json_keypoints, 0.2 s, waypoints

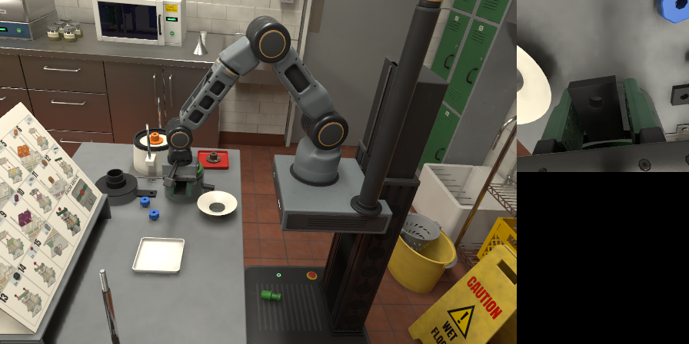R 473 73 885, -1 0 -100, 100 1 -1, 40. Base. Camera 356 991 1555, -10 -84 -54, -99 6 9
{"arm": {"points": [473.9, 73.6, 1004.8, 442.9, 73.2, 885.0, 502.7, 73.6, 884.5]}, "base": [0.0, 0.0, 0.000]}

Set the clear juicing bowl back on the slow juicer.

{"arm": {"points": [473.8, 73.5, 1004.8, 462.8, 73.3, 884.9, 482.8, 73.5, 884.7]}}
